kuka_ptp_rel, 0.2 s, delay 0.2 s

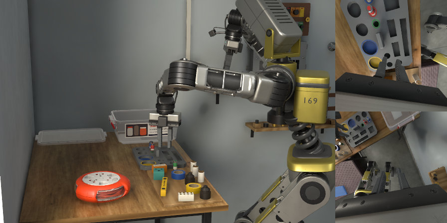R joints 127 57 -77 131 126 -103 66, 269 -181 323, 16 5 -99, 26 -96 -1, 30. L joints 104 32 -114 102 -82 71 -21, 436 120 76, 1 -1 -100, -100 -5 -1, 24. Torso joints 317. Base. Camera -58 1747 594, 28 -93 -23, -96 -29 1

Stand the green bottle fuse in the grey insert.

R: PTP_REL {A1 -0.04, A2 -0.02, A3 -0.03, A4 0.03, A5 -0.05, A6 0.04, A7 0.02}
L: PTP_REL {A1 1.61, A2 5.82, A3 -2.84, A4 5.11, A5 -2.11, A6 -0.56, A7 -0.28}
